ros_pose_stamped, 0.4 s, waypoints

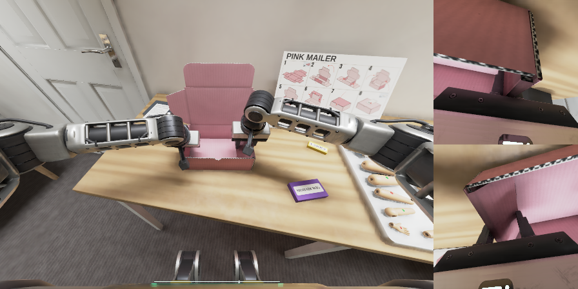R 470 -103 840, 24 0 -97, 2 100 0, 43. L 488 110 828, 53 -1 -85, 2 100 0, 10. Base. Head 0 49. Camera 118 0 1247, 66 0 -75, 0 -100 0
right_pose: {position: {x: 0.4705, y: -0.1033, z: 0.8401}, orientation: {x: 0.008, y: 0.993, z: 0.000, w: 0.121}}
right_gripper: {position: 0.0431}
left_pose: {position: {x: 0.4882, y: 0.1098, z: 0.8282}, orientation: {x: 0.009, y: 0.962, z: -0.003, w: 0.275}}
left_gripper: {position: 0.0096}
base: {forward: 0.0000, left: 0.0000, turn_left: 0.000}
head: {pan: 0.000, tilt: 0.849}

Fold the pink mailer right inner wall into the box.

right_pose: {position: {x: 0.4707, y: -0.1112, z: 0.8227}, orientation: {x: 0.008, y: 0.993, z: 0.000, w: 0.122}}
right_gripper: {position: 0.0285}
left_pose: {position: {x: 0.4883, y: 0.1098, z: 0.8272}, orientation: {x: 0.011, y: 0.961, z: -0.003, w: 0.277}}
left_gripper: {position: 0.0084}
